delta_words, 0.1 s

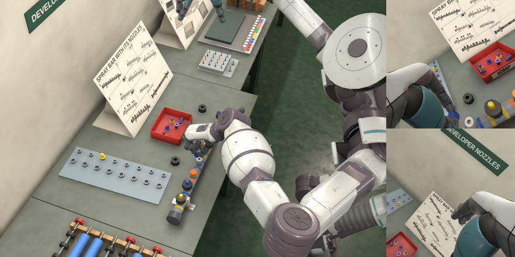R 64 897 1356, 0 100 0, -99 0 10, 119, tips 21 -14 152, 30 130 154, 6 130 155. L 64 1257 1047, -2 100 1, 94 2 -35, 0, tips 21 -43 153, 24 -71 155, 9 -55 82. Base. Camera 1398, 3 73 68, 100 -4 0

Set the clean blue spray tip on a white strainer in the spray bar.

R left 1t500500500i500500500 L right 5 down 1 tipright 1t501495498i501506498m500500501 B500500500
